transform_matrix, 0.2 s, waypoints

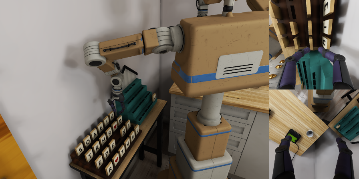R 397 -101 1304, 0 0 -100, 0 100 0, 126, tips 0 -74 146, 0 74 147. L 210 505 957, 7 10 -99, 61 78 12, 22, tips 0 20 146, 0 -19 146. Base. Camera -705 515 1646, 85 -12 -51, -18 -98 -6
right matrix: -1.000 0.000 -0.003 0.397 0.000 1.000 -0.002 -0.101 0.003 -0.002 -1.000 1.304; gripper: 0.126; thumb: 0.000 -0.074 0.146; index: 0.000 0.074 0.147
left matrix: -0.790 0.609 0.070 0.210 0.613 0.784 0.101 0.505 0.006 0.123 -0.992 0.957; gripper: 0.022; thumb: 0.000 0.020 0.146; index: 0.000 -0.019 0.146
base: 0.000 0.000 0.000

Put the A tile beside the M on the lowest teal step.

right matrix: -1.000 0.000 -0.001 0.397 0.000 1.000 -0.002 -0.101 0.001 -0.002 -1.000 1.304
left matrix: -0.791 0.610 0.053 0.150 0.612 0.786 0.088 0.591 0.012 0.102 -0.995 0.955
base: 0.000 0.000 -0.001
